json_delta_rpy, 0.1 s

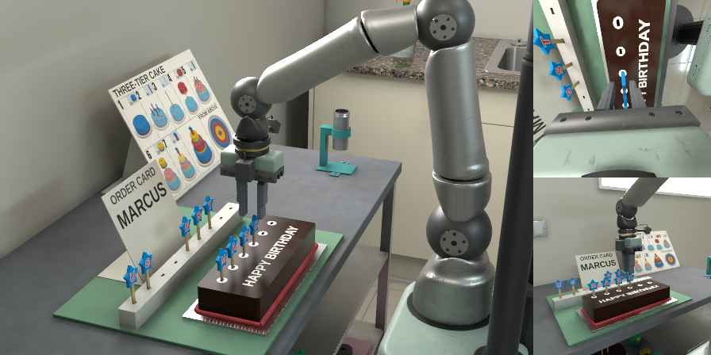R 422 56 1023, 0 0 -100, -100 0 0, 26. Camera -115 1374 1688, 33 -86 -39, -93 -36 0

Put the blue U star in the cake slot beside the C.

{"arm": {"position": {"x": 7.9, "y": 13.8, "z": 4.5}}}
